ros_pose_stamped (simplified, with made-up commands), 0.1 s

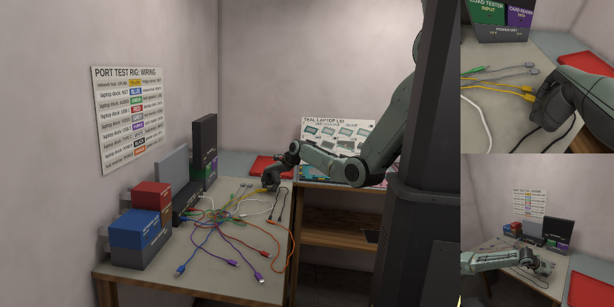R 548 448 5, -21 17 -96, 80 60 -6, 0, tips 23 41 128, 25 68 131, 8 53 76, -13 51 68. Base. Camera -743 310 545, 94 23 -27, 24 -97 1
pose: {position: {x: 0.5477, y: 0.4477, z: 0.0055}, orientation: {x: -0.445, y: -0.885, z: -0.030, w: 0.132}}
gripper: {position: 0.0000}
thumb: {thumb_x: 0.0226, thumb_y: 0.0414, thumb_z: 0.1284}
index: {index_x: 0.0247, index_y: 0.0679, index_z: 0.1306}
middle: {middle_x: 0.0083, middle_y: 0.0528, middle_z: 0.0764}
ring: {ring_x: -0.0133, ring_y: 0.0507, ring_z: 0.0683}
base: {forward: 0.0000, left: 0.0000, turn_left: 0.000}

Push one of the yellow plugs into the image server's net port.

pose: {position: {x: 0.5485, y: 0.4484, z: 0.0053}, orientation: {x: -0.445, y: -0.885, z: -0.030, w: 0.133}}
thumb: {thumb_x: 0.0233, thumb_y: 0.0462, thumb_z: 0.1264}
index: {index_x: 0.0247, index_y: 0.0637, index_z: 0.1284}
middle: {middle_x: 0.0084, middle_y: 0.0530, middle_z: 0.0762}
ring: {ring_x: -0.0132, ring_y: 0.0509, ring_z: 0.0680}
